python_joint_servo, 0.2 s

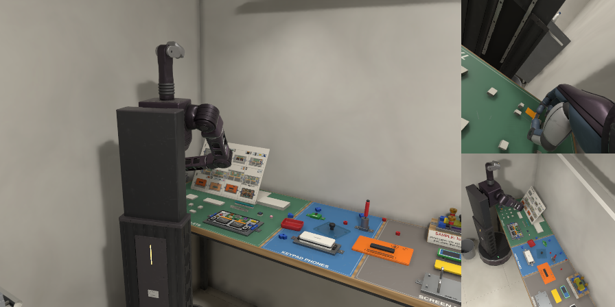R joints 44 7 -94 86 84 -66 -79, 229 115 21, -4 2 -100, -88 48 4, 4, tips 14 26 90, 15 49 92, 6 37 57, -8 34 51, -18 33 46. Torso joints 789. Base. Camera -1351 -612 754, 94 23 -27, 24 -97 1
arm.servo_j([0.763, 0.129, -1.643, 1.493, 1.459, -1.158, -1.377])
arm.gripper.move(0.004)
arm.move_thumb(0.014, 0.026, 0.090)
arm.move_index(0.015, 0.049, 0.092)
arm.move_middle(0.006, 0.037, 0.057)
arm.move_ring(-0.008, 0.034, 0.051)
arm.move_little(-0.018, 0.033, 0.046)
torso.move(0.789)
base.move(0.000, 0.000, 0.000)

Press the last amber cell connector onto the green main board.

arm.servo_j([0.723, 0.392, -1.616, 1.770, 1.353, -1.047, -1.171])
arm.gripper.move(0.000)
arm.move_thumb(0.015, 0.033, 0.088)
arm.move_index(0.016, 0.043, 0.089)
arm.move_middle(0.006, 0.037, 0.056)
arm.move_ring(-0.008, 0.034, 0.050)
arm.move_little(-0.017, 0.034, 0.045)
